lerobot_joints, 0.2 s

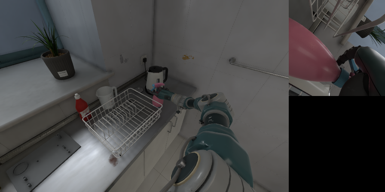R joints 25 73 -71 43 -119 -54 130, 495 -717 151, 77 -64 -6, 64 77 1, 96, tips 19 -3 124, 21 91 125, 4 139 114, -10 40 66, -21 39 59. Torso joints 806. Base. Head -50 40. Camera 107 -73 717, 49 -58 -65, -77 -64 0
{"j1.pos": 24.6, "j2.pos": 73.4, "j3.pos": -71.3, "j4.pos": 42.5, "j5.pos": -118.7, "j6.pos": -54.0, "j7.pos": 130.0, "grip.pos": 100, "thumb_x.pos": 19.0, "thumb_y.pos": -3.3, "thumb_z.pos": 124.0, "index_x.pos": 21.3, "index_y.pos": 90.7, "index_z.pos": 125.4, "middle_x.pos": 3.7, "middle_y.pos": 139.4, "middle_z.pos": 114.2, "ring_x.pos": -9.6, "ring_y.pos": 39.9, "ring_z.pos": 66.0, "little_x.pos": -21.3, "little_y.pos": 38.8, "little_z.pos": 59.4, "t1.pos": 806.3, "forward.pos": 0.0, "left.pos": 0.0, "turn_left.pos": 0.0, "pan.pos": -50.1, "tilt.pos": 39.9}

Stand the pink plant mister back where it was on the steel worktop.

{"j1.pos": 23.0, "j2.pos": 75.0, "j3.pos": -70.8, "j4.pos": 45.8, "j5.pos": -116.6, "j6.pos": -53.8, "j7.pos": 127.9, "grip.pos": 100, "thumb_x.pos": 19.0, "thumb_y.pos": -3.7, "thumb_z.pos": 123.9, "index_x.pos": 21.8, "index_y.pos": 90.9, "index_z.pos": 125.5, "middle_x.pos": 3.8, "middle_y.pos": 140.3, "middle_z.pos": 114.3, "ring_x.pos": -9.6, "ring_y.pos": 39.8, "ring_z.pos": 66.0, "little_x.pos": -21.3, "little_y.pos": 38.8, "little_z.pos": 59.2, "t1.pos": 806.3, "forward.pos": -0.1, "left.pos": 0.2, "turn_left.pos": 0.0, "pan.pos": -50.0, "tilt.pos": 39.9}
